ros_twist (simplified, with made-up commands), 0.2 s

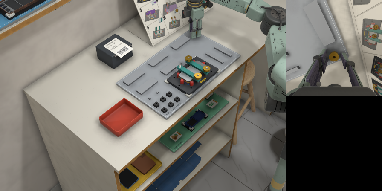R 795 -226 883, 0 0 -100, 90 -44 0, 41. Base. Camera -127 984 2080, 50 -46 -73, -72 -69 -5

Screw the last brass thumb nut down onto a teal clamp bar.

twist: {linear: {x: 0.000, y: 0.000, z: 0.000}, angular: {x: 0.00, y: 0.00, z: 0.00}}
gripper: {position: 0.022}
cmd_vel: {linear: {x: 0.000, y: 0.000}, angular: {z: 0.00}}
